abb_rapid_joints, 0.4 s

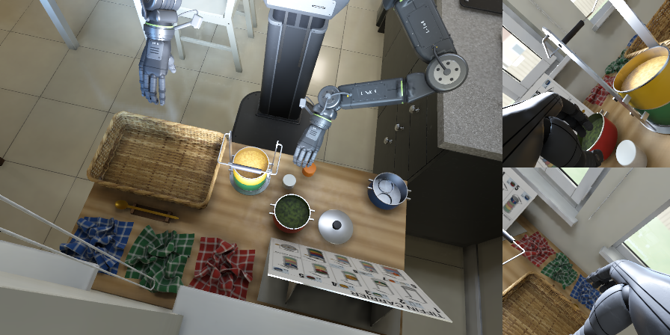R joints 120 69 -111 121 73 -69 55, 500 -272 397, 0 0 -100, 100 0 0, 81, tips 13 -10 103, 18 89 104, 3 90 105, -11 90 102, -24 88 86. L joints 70 43 -116 118 -10 -62 99, 476 101 131, 35 -4 -94, -89 30 -34, 26, tips 13 -20 104, 17 -59 105, 3 -59 105, -11 -59 102, -23 -61 92. Torso joints 771. Base. Camera 976 18 1069, -42 -5 -91, -22 97 4
T_ROB_R: MoveAbsJ [120.3,69.3,-110.6,120.9,73.3,-68.5,55.1], vmax, fine, tool0;
T_ROB_R: g_MoveTo 80.6;
T_ROB_R: Set_thumb [12.5,-10.4,103.3];
T_ROB_R: Set_index [17.8,89.0,104.3];
T_ROB_R: Set_middle [3.3,89.6,105.3];
T_ROB_R: Set_ring [-10.5,89.9,102.2];
T_ROB_R: Set_little [-23.7,87.8,85.8];
T_ROB_L: MoveAbsJ [70.0,43.4,-116.3,118.3,-9.7,-62.0,99.2], vmax, fine, tool0;
T_ROB_L: g_MoveTo 26.0;
T_ROB_L: Set_thumb [12.5,-20.1,104.1];
T_ROB_L: Set_index [17.2,-58.9,105.3];
T_ROB_L: Set_middle [3.1,-58.6,105.2];
T_ROB_L: Set_ring [-10.8,-59.2,102.2];
T_ROB_L: Set_little [-23.3,-60.6,91.7];
Set_torso [771.0];
Set_base [0.0,0.0,0.0];

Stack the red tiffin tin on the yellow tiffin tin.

T_ROB_R: MoveAbsJ [120.3,69.3,-110.6,120.9,73.3,-68.5,55.2], vmax, fine, tool0;
T_ROB_L: MoveAbsJ [69.9,39.9,-114.9,102.0,-8.0,-49.5,100.5], vmax, fine, tool0;
T_ROB_L: Set_thumb [12.5,-20.3,104.1];
T_ROB_L: Set_index [17.5,-59.2,105.3];
T_ROB_L: Set_middle [3.2,-58.3,105.0];
T_ROB_L: Set_ring [-10.7,-58.6,102.1];
T_ROB_L: Set_little [-22.8,-60.6,91.5];
Set_base [0.1,0.1,0.0];
